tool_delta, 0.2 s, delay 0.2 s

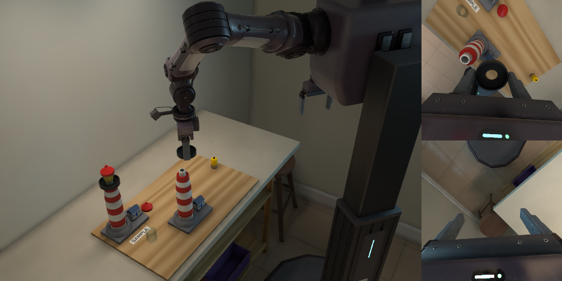R 401 807 1407, 0 100 0, -96 0 -30, 110. L -96 750 1055, 0 100 0, -12 0 99, 64. Base. Camera 1021, -1 56 83, 100 2 0

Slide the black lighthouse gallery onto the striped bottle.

R500500500500500500500 L518445500500500500496 B500500500
